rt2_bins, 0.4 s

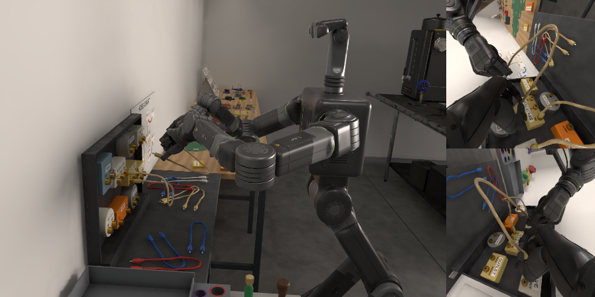R 547 -51 1084, 72 -4 -70, 5 100 -1, 0, tips 17 38 106, 22 55 108, 7 45 63, -10 43 56, -22 42 51. L 553 73 1075, 71 0 -70, 1 100 0, 0, tips 17 -37 107, 19 -55 108, 6 -45 63, -11 -43 56, -22 -42 51. Base. Camera 326 1339 1513, 2 -96 -29, -100 -3 4

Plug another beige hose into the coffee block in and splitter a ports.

0 157 128 134 128 129 135 255 128 130 127 128 127 127 128 128 128 128 128 128 128 128 128 158 128 132 128 128 128 255 128 125 126 128 131 126 128 128 128 128 128 128 128 128 128 128 128 128
